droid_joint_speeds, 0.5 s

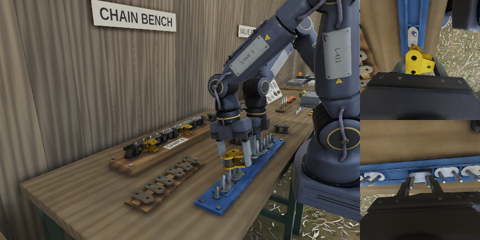R joints -38 49 17 102 -26 50 72, 298 122 52, -9 5 -99, 0 -100 -5, 48. L joints 17 8 2 123 -26 59 -87, 288 315 86, -21 -1 -98, -98 0 21, 64. Torso joints 507. Base. Camera 33 902 397, 59 -76 -28, -79 -61 -2

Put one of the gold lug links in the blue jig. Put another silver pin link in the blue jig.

[-0.01, 0.04, -0.04, 0.03, -0.04, -0.09, 0.02, 0.65, 0.01, 0.09, -0.02, 0.06, -0.07, -0.16, 0.07, 0.51, 0.000, 0.000, 0.000, 0.000]
